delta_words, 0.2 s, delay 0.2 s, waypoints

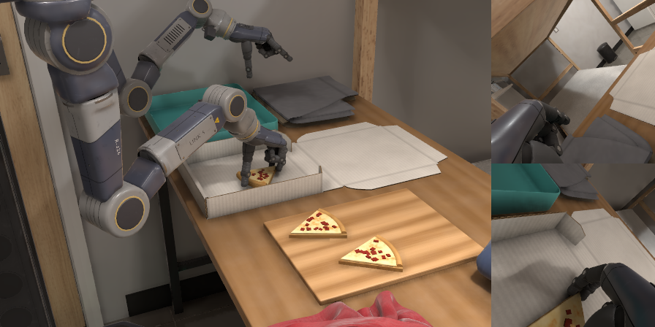R 12 603 1126, 1 100 0, 70 -1 71, 86, tips 15 -12 123, 25 87 126, 5 90 125, -10 42 59, -21 40 54. L 43 462 1469, 38 92 6, -92 38 7, 72, tips 15 12 123, 16 -106 124, 6 -44 75, -10 -40 66, -21 -39 59. Base. Camera 621, -2 46 89, 100 5 0

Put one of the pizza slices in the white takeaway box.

R left 1 up 1 tipaway 0 open 10t500497499i500512500m500512500r500499502l500500502 L right 1 close 1t500500500i501500500m500500500r500500500l500500500
